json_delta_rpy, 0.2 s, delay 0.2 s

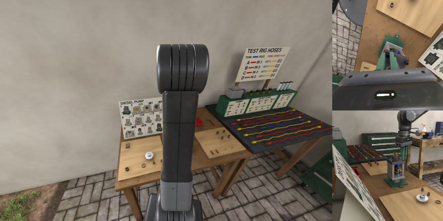R 448 -20 163, 0 0 -100, 65 76 0, 12. Base. Camera -80 12 700, 83 11 -55, 13 -99 0

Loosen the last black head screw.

{"arm": {"rotation": {"roll": 0.1, "pitch": 0.1, "yaw": 1.3}, "grip": 0.24}}
